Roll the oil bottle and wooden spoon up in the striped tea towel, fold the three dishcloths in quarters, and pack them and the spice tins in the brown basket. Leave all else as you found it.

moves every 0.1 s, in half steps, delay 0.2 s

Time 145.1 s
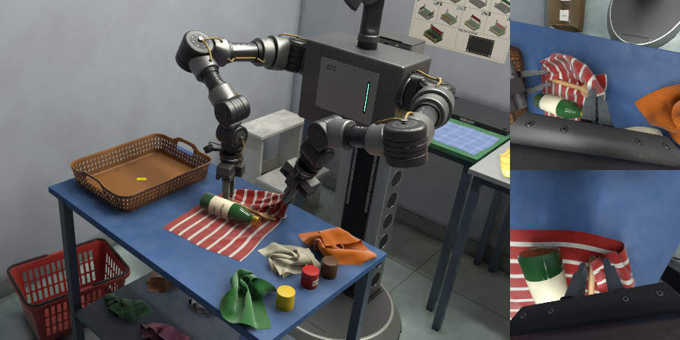C528 R494734643500600501534500594025e462629681 L537719619470591529566542438002e597638555

hold
hold
hold
R503492504498502499500
R505484507498504499500
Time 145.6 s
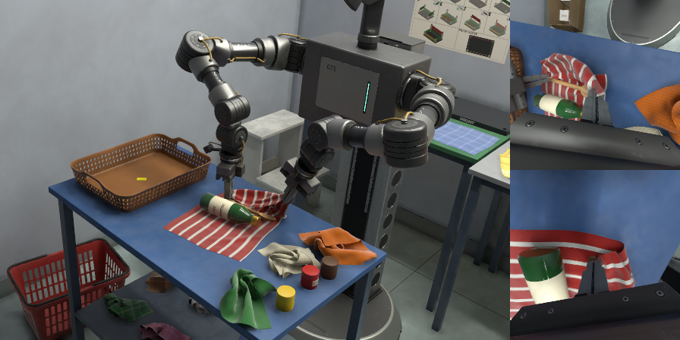C528 R494734643500600501534500594002e462629681 L537719619470591529566542438002e597638555

R504480509500506500500
R504480509501506498500
R506480510501504498500
R504482509500504500500
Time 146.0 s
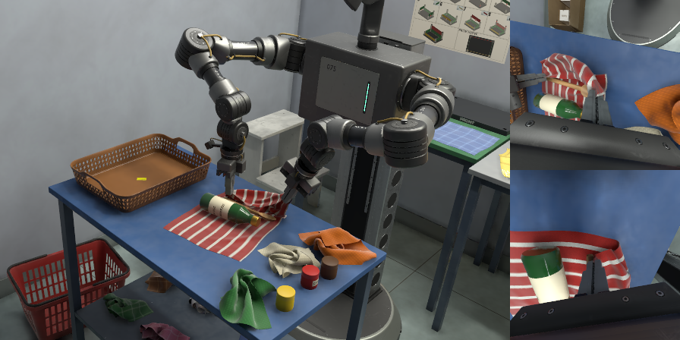C528 R495731645500600500538500593002e462628683 L537719619470591529566542438002e597638555

R502488505
hold
hold
hold
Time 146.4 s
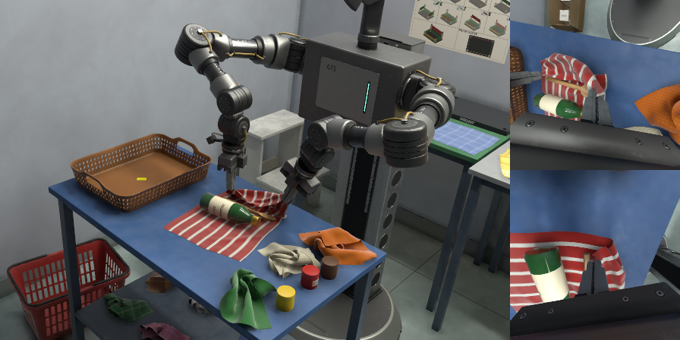C528 R495728646500600500540500592002e461625685 L537719619470591529566542438002e597638555

R505486521500504500500e495482513 L509494514496500495500
R508472540500510500500e493472526 L517490527491500491500
R509464550500512500500e487470536 L522488535488502489500
R509466550500510500500e487474536 L523488537488502489500
R508468548500510500500e491472534 L520488534490500490500
